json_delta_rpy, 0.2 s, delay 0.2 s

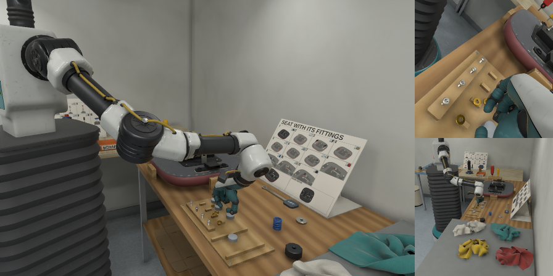R 327 -527 31, 0 0 -100, 23 97 0, 12, tips 17 27 106, 18 64 107, 6 44 74, -10 40 65, -21 39 59. Base. Camera -288 -965 473, 74 62 -26, 65 -76 2

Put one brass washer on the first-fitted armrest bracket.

{"arm": {"position": {"x": -6.5, "y": 1.7, "z": -16.7}, "grip": 0.13}}
